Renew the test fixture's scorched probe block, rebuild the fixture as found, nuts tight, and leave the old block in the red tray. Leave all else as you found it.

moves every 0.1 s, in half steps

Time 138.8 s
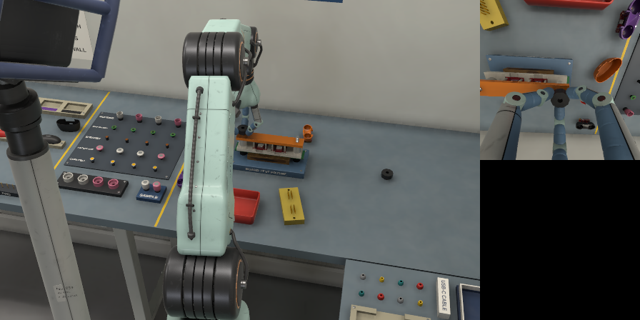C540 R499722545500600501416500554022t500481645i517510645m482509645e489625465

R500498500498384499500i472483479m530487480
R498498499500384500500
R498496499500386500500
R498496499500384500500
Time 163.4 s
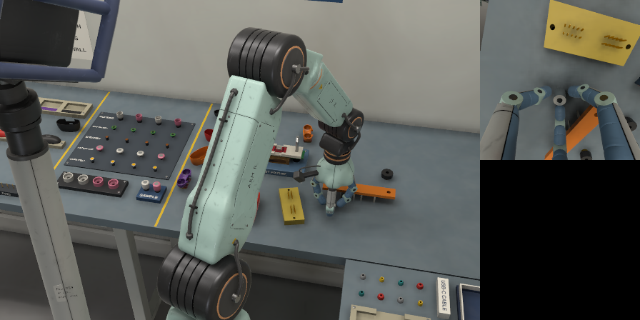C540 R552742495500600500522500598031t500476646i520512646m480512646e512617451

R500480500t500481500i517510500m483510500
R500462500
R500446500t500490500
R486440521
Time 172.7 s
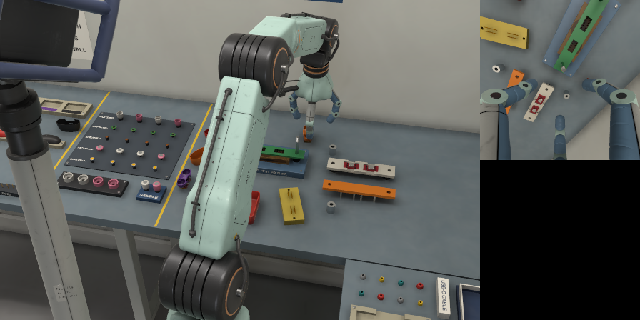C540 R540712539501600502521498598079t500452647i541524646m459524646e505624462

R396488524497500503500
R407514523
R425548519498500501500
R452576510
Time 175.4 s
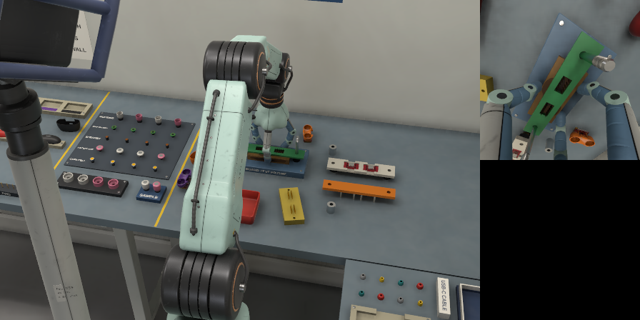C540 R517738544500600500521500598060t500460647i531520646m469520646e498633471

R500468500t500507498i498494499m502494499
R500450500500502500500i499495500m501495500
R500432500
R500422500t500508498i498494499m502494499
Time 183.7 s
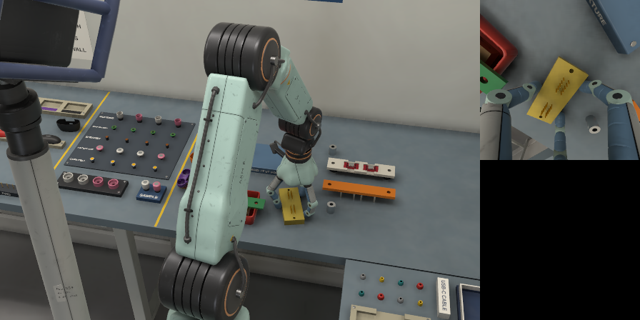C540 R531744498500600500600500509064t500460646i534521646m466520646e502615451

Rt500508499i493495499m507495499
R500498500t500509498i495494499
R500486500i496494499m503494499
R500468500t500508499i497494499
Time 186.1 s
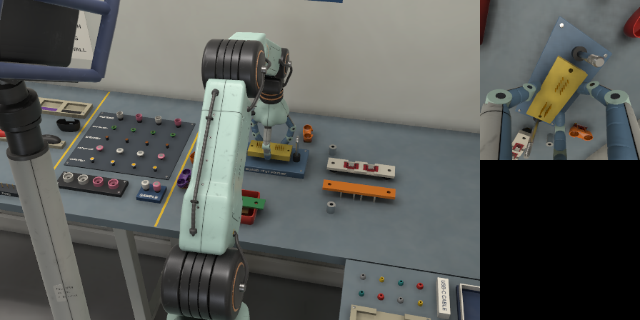C540 R517735544500600500521500598060t500459647i532519646m468518646e498631470

hold
hold
hold
R499500502
R499502504498500499500
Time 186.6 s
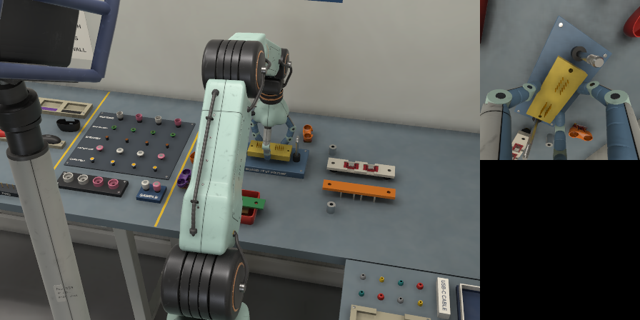C540 R517735544500600500521500598060t500459647i532519646m468518646e498632470

R499506502
R500510500
R500512500
R498512499
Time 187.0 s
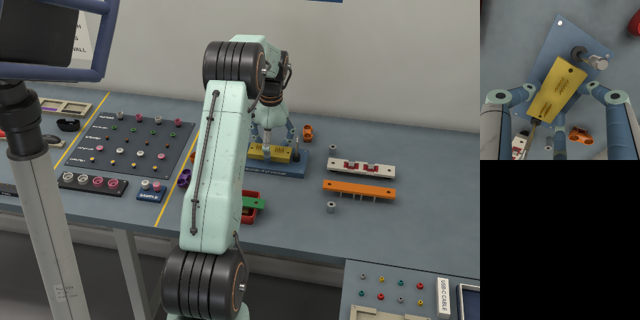C540 R517738544501600499521501598060t500459647i532519646m468518646e498633471

R498508499
R500504500
hold
R500500500
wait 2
Rt500505499i500497500m501497500
Rt500499500i500500501m501500500
Rt500498500i502501500m498501500
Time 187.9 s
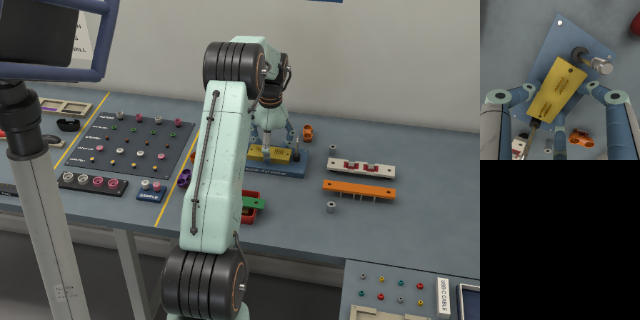C540 R516739544501600499521501598061t500458647i532519646m469519646e498634471

Rt500496500i504502500m496502500
Rt500493500i509504500m490505500
Ri509504500m490505500
Rt500498500m494503501
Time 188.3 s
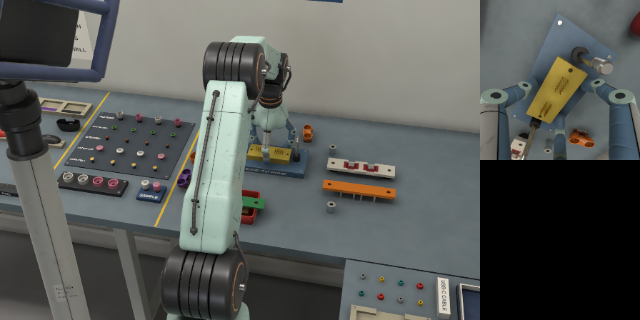C540 R516739544501600499521501598078t500451647i540523646m460523646e498634471

Rm497501500
hold
Ri500500501
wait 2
R500488500t500510500i491495500m509495500
R500472500t500504500i495497500m505498500
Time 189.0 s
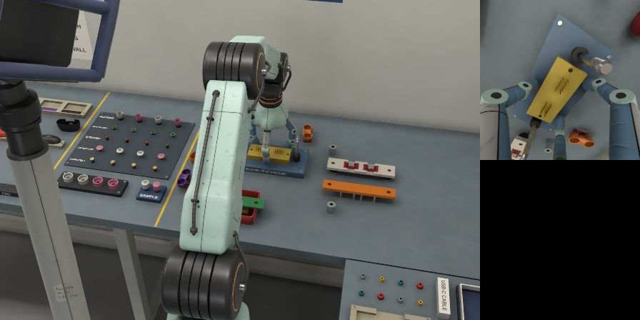C540 R516738544501600499521501598077t500454647i540523647m459523646e498633471

R500450500t500504500
R500432500t500505500i496498500m504498500
R500416500t500504499i496498499
R497408495t500504500i497498500
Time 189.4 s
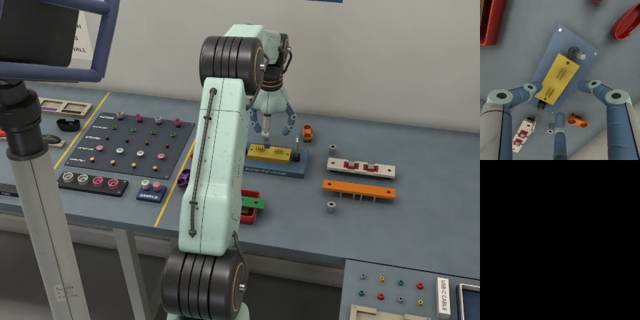C540 R516723544501600499521501598063t500461647i534520647m465520646e497628467

R483416471500500500500t500503499i496497499m504498499
R465436443502500501500t500500501i500500501m500499500
R451472421502500499500t500500501i499500500m500499500
R442508406504500499500t500499500i501501500
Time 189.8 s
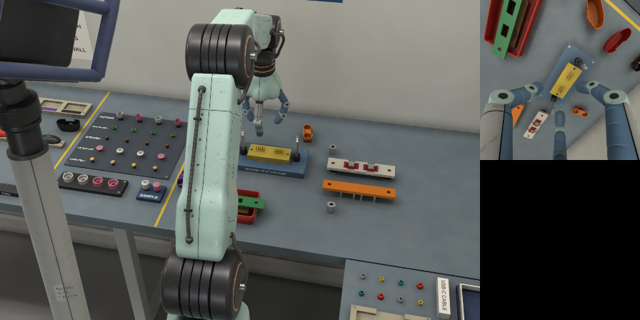C540 R510710533501600501521499598059t500462647i533519647m467519646e492615454

R441534404504500501500
R440544405502500501500
R444550408502500501500
R446554413504500501500
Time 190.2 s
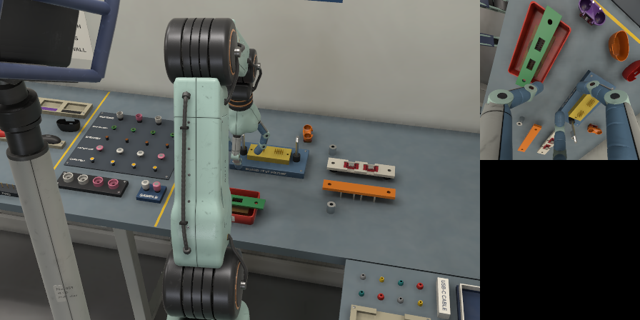C540 R497719512501600505521495598060t500462646i533519646m467518646e486606440

R454552426
R465546443500502500500
R482536468
R494524490500500500500
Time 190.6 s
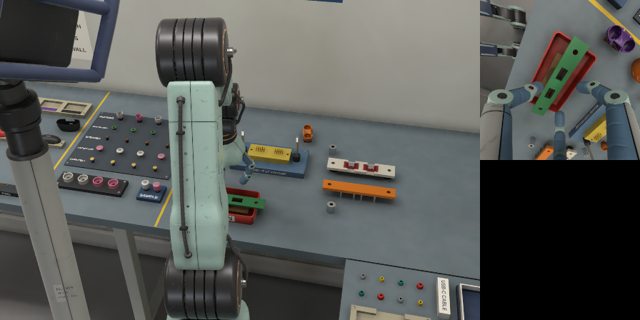C540 R489729500502600506522493597060t500462646i533519646m467518646e484604436

R500514500
hold
hold
R500500500
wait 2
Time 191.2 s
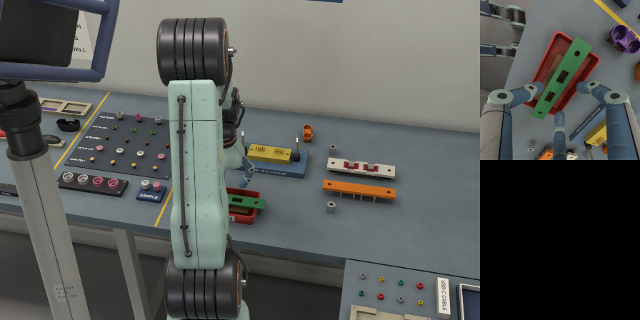C540 R489731500501600506522493597060t500462646i533519646m467518646e484605437

R500508500
R500518500
R500524500
R500526500
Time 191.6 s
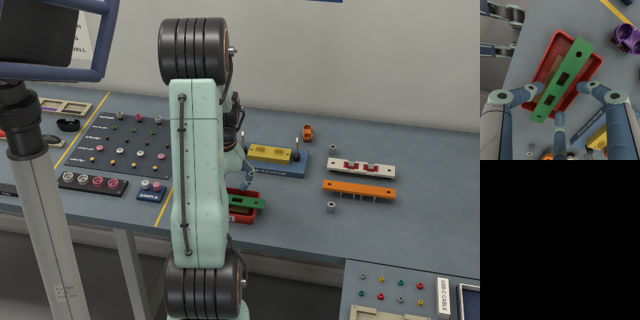C540 R489734500501600506522494597060t500462646i533519646m467518646e484606440

R500522500
R501516498
R500508500
R500504500
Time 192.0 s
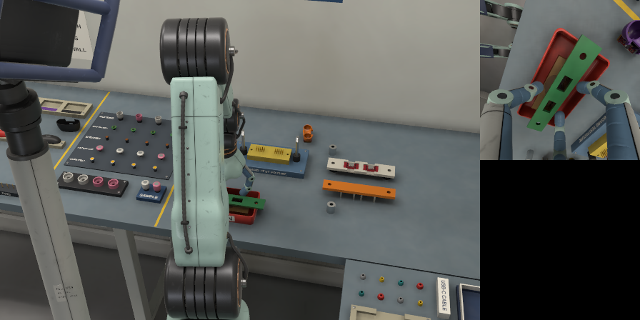C540 R489738499501600506522494597060t500462646i533519646m467518646e484607442

hold
hold
hold
Rt500505500i496498500m504498500
hold
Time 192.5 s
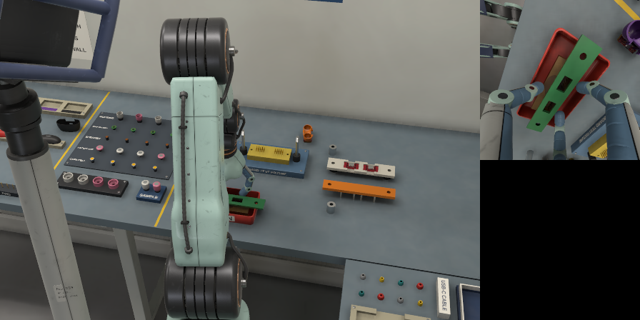C540 R489738499501600506522494597056t500464646i531518646m469518646e484607442

Ri496498500m504498500
Rt500505500i496498500m504498500
Ri496498500m504498500
Rt500501500i499499500m501500500
Rt500503499i496497499m504498499
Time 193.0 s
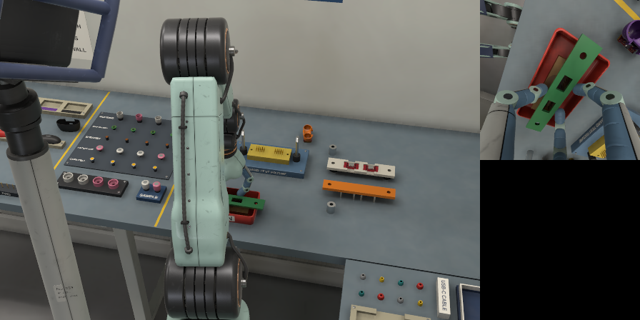C540 R489738499501600506522494597046t500469647i527516646m473516646e484607442

hold
Ri496497499
Rt500503499
R500498500
R500480500m502498499
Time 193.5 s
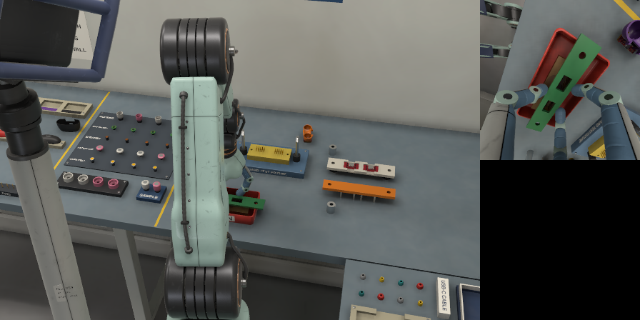C540 R489738499501600506522494597043t500470646i525515646m475515646e484607442

R502462501
R507448506
R512442518
R525440540
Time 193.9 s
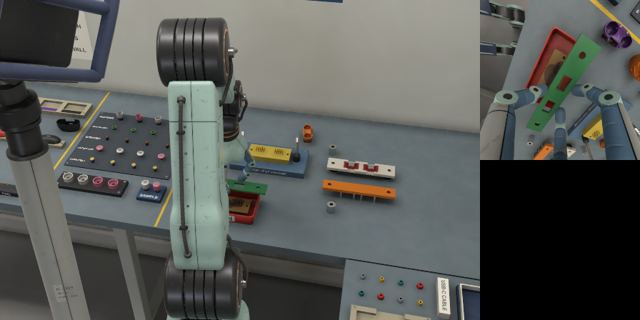C540 R491726502501600507522493597042t500470646i524515646m476515645e484604436

R537444562
R546458574498498501500
R551470582
R552480584
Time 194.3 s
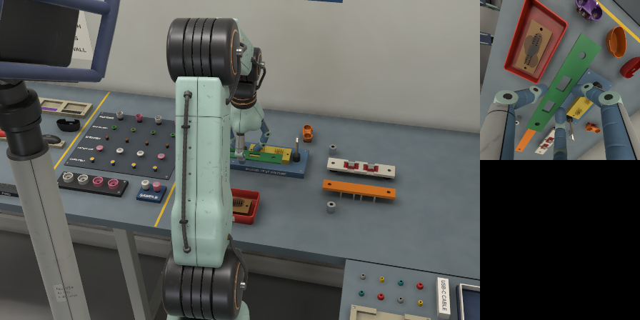C540 R502717519500600505521495598042t500470646i524515646m476515645e487607442

R554488585501500498500
R556494585
R555500583500500500500
R545506572
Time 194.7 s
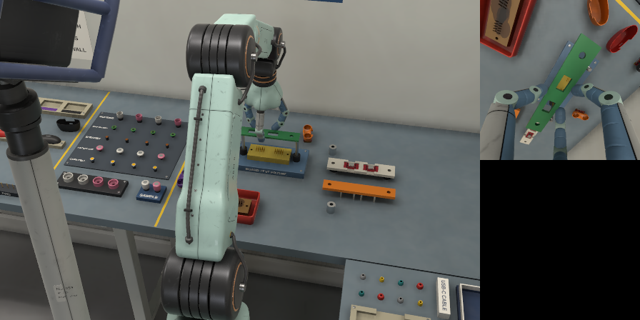C540 R513716538500600504521496598042t500470646i524515646m476515645e493617456

R535512557
R518516532
R506518508
R500512500
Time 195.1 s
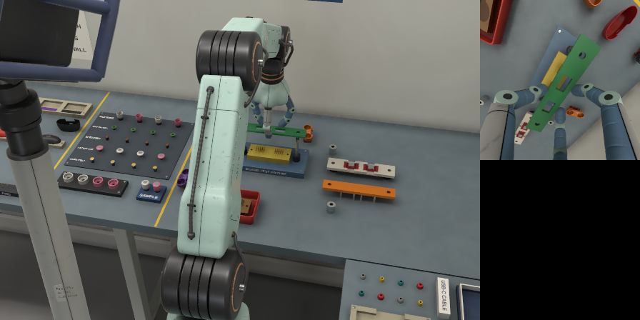C540 R517719543501600505521495598042t500470646i524515646m476515645e496624463

hold
R500502500
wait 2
R500502500
R501506498
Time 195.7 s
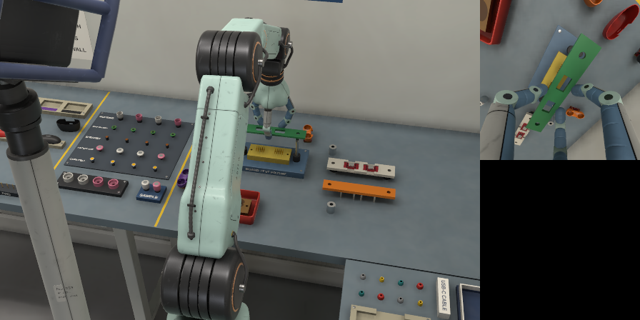C540 R517720543501600505521495598042t500470646i524515646m476515645e496624463

R501506498
R502504501
hold
R499502502
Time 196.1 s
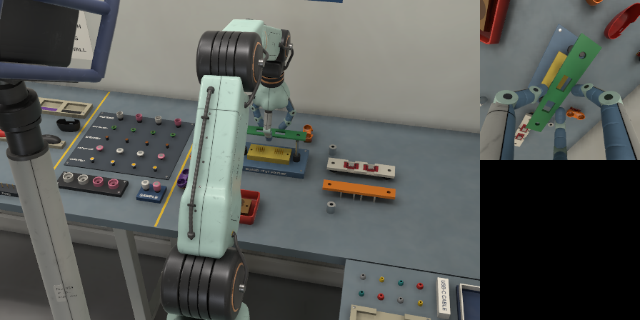C540 R517721543501600505521495598042t500470646i524515646m476515645e496624463

R498502501
R496502499
hold
R501500498
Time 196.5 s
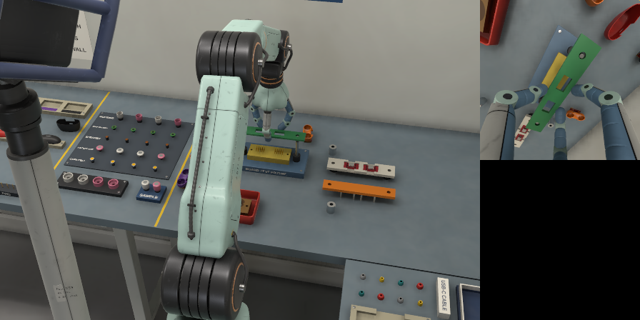C540 R516722543501600505521495598042t500469646i524515646m476515645e496624463

hold
R502500499
R502500501
R501502502
